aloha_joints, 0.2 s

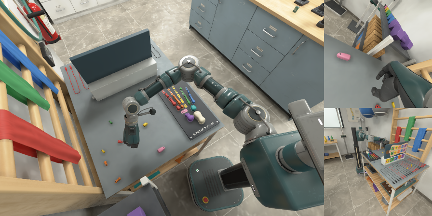R joints 88 66 -98 90 123 -58 -77, 540 -250 882, 17 0 -99, 7 100 2, 13, tips 15 27 124, 15 66 125, 7 44 74, -10 40 66, -21 39 59. Torso joints 640. Base. Camera 427 19 1692, -7 -48 -88, -98 18 -2
[1.536, 1.144, -1.709, 1.574, 2.150, -1.004, -1.352, 0.14, 0.015, 0.027, 0.124, 0.015, 0.066, 0.125, 0.007, 0.044, 0.074, -0.010, 0.040, 0.066, -0.021, 0.039, 0.059, 0.640, 0.000, 0.000, 0.000]

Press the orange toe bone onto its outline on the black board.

[1.492, 0.939, -1.662, 1.391, 2.186, -1.089, -1.491, 0.14, 0.015, 0.027, 0.124, 0.015, 0.066, 0.125, 0.007, 0.044, 0.074, -0.010, 0.040, 0.066, -0.021, 0.039, 0.059, 0.640, 0.000, 0.000, 0.000]
